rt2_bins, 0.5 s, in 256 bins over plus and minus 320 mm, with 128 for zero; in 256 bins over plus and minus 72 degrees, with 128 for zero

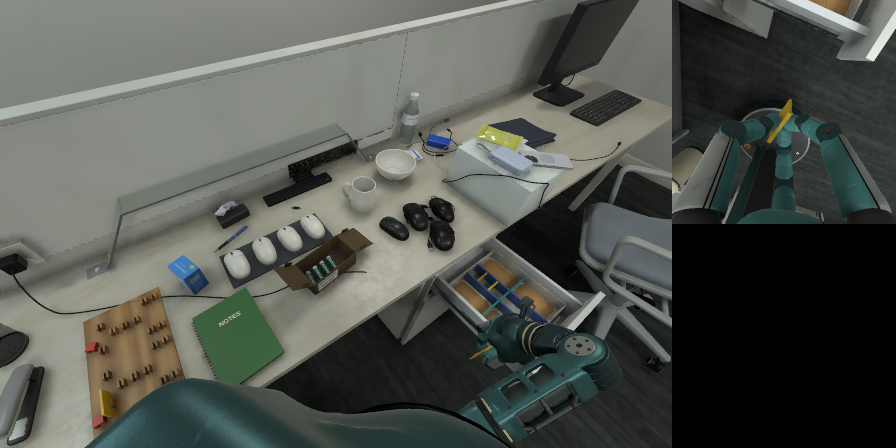R 482 -75 766, 2 9 -100, -41 -91 -9, 3, tips 0 -13 153, 7 4 152, -7 4 152. Base. Head 41 49. Camera 88 51 1471, 49 43 -76, 66 -75 0

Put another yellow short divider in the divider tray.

0 116 109 113 121 124 138 255 128 128 128 128 128 128 128 128 128 128 128 128 128 128
